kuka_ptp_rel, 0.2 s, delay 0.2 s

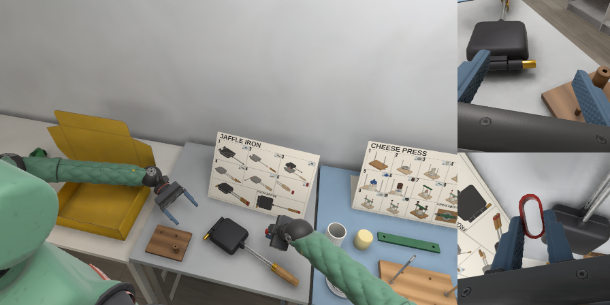R joints 71 69 -101 121 -110 34 133, 634 -265 105, 29 49 -82, -92 -11 -39, 23. L joints 42 52 -75 109 -45 46 -104, 563 60 103, -25 -93 -28, -93 31 -20, 90. Torso joints 842. Base. Camera 45 -408 1136, 61 33 -72, 46 -89 -1

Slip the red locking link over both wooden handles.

R: PTP_REL {A1 -4.01, A2 3.64, A3 2.24, A4 -3.45, A5 20.10, A6 -0.24, A7 -17.64}
R: GRIP(0.1)
